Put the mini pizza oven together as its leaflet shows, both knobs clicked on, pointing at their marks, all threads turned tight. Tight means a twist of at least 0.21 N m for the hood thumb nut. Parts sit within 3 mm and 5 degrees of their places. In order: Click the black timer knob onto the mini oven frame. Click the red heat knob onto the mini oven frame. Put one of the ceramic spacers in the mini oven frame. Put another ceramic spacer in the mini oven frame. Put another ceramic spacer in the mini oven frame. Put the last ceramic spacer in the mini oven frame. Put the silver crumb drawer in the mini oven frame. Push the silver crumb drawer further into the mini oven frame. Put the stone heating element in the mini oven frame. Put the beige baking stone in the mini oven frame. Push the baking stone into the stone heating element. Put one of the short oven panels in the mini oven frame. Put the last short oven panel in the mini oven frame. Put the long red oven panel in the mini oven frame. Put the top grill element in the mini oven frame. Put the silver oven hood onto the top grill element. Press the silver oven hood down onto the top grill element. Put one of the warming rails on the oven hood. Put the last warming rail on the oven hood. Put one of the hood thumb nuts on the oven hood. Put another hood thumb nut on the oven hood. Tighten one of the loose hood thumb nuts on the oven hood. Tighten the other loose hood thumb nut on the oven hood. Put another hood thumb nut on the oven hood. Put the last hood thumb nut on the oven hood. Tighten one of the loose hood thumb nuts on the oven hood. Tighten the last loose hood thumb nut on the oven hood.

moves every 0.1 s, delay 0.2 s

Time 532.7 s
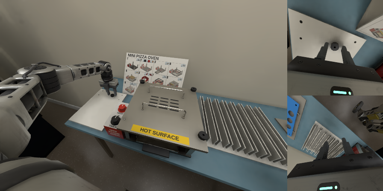C542 R614557263503600508416507446043e626531194 L447620385500600500598500481043e419546321 E520542

hold
L500500500500499500460
L499500500500499500460
L499500500500500500465
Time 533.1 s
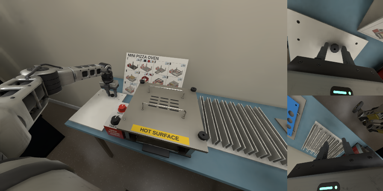C542 R614557263503600508416507446043e626531194 L447621385500600500598500481043e420546321 E520542

L500500500
hold
hold
hold
hold
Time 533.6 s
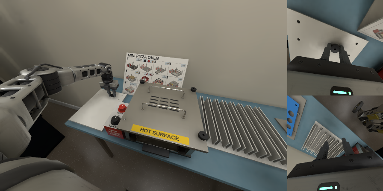C542 R614557263503600508416507446043e626531194 L447621385500600500598500481027e419546321 E520542

R494501503500493500500 L500494500
R487503506499485500500 L500487500
R475506510499472500500 L501477498500497500500
R465508514499460499500 L503470494500493500500
R460508516499453499500 L507469485500482500500
